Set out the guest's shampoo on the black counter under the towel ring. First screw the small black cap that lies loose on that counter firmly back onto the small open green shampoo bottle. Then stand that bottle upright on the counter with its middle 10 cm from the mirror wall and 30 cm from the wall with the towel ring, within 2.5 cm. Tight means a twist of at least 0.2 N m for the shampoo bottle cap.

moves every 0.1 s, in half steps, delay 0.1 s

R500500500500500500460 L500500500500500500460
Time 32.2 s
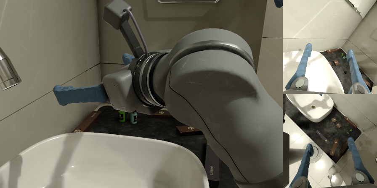C520 R570501434446582478439480577124e657481504 L479534366444521580576475560124e571579294

R497506499498500501460 L498502501497502499460
R495514498497500504460 L498506501494504497460
R488530499495498507460 L495512503486508491500
R481544499492498511460 L494518506481512485460
R472562499491496516472 L492526511474518480460
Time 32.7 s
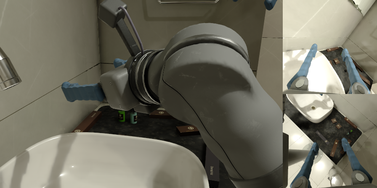C520 R569503434445580477439480577084e658483505 L479535366446526580577475559084e569578292

R465578498488496520500 L494532519467522477462
R460590496486498525500 L497540529462524475500
R456596494484498529500 L503544539460522476500
R453598493485500531500 L512550557460522476500
R452598494483502532500 L522556576459520479500
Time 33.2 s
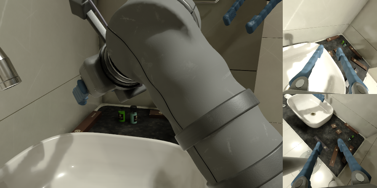C520 R562519433434569469441478578056e661502507 L478542371464551578581476553046e552564279

R450596495484504533500 L533562596460518480500
R449596498484506533500 L541564612465514485500
R448594500484506533500 L546562621471508488500
R448592505482508534500 L549558626477504492500e378434556
R451586510483510532500 L547552622481498494500
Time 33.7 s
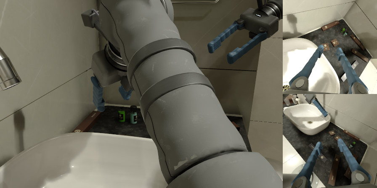C520 R552538432421549464448475582056e668529503 L485554391479572566583478551046e529548279

R455578513485512528500 L542544614486496496500e391426567
R458568515486512525500 L538538602490494498500e401432573
R460562519487514523500 L532534594493492499500e415446579
R461556521488514520500 L528532591494492501500
R462554522487514518500 L524530589496490500500
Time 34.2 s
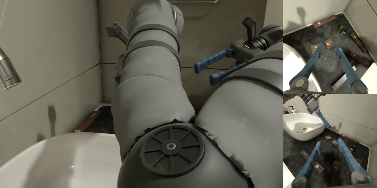C520 R543552435411530466459475588056e674551492 L492563412478578558581482555046e507535292

R462552527487514518500 L524528592495490498500
R462552531486516516500 L524528596495488498500
R463552533486516516500e507574428 L526526600493486499500e462518633
R462550536488518515500e504576421 L521528600493484499500e448468629
R462550540487518514500e499574417 L516526598491482500500e442430626
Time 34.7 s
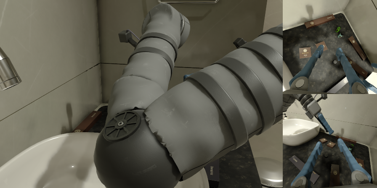C520 R536562440405517473470480593056e676564482 L496568430474581553576483563046e499542315

R463548542486520512500e495564421 L511530594490480498500e449420626
R459554551484522513500e488562418 L502532603486476496500e464430646
R455558560481526512500e480560415 L496536616483470493500e482444668
R452562571481530512500e472556413 L483538622477466492500e497446683
R452562575481530510500e465550412 L472538619474464489500e511438682
